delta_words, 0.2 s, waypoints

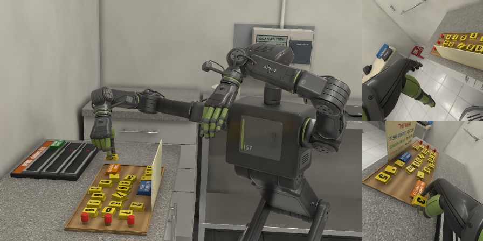R -233 618 1740, 22 98 -2, -8 0 -100, 15, tips 15 27 124, 16 68 125, 7 45 62, -10 42 56, -22 42 51. L 112 433 1471, 0 100 0, 55 0 83, 96, tips 15 12 123, 21 -106 124, 4 -106 125, -13 -107 122, -28 -104 102. Base. Camera 671, 1 27 96, 100 -3 0

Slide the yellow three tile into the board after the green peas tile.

R left 18 down 7 away 43 tipaway 0 close 15t501515496i502485496m500499501r500500500l500500500 L right 0 tipaway 0 B500500500
